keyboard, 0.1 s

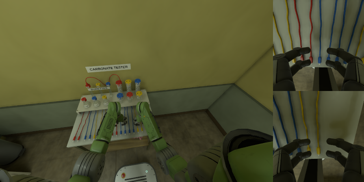R 44 783 349, 0 100 1, 99 0 12, 38, tips 18 -27 130, 18 27 130, -18 27 130, -18 -27 130. L -149 767 337, -1 100 1, 99 1 14, 38, tips 18 27 131, 18 -27 131, -18 -27 130, -18 27 130. Base. Camera 826, 0 73 69, 100 0 0

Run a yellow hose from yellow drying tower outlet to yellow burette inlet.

R> a1 f5 x10
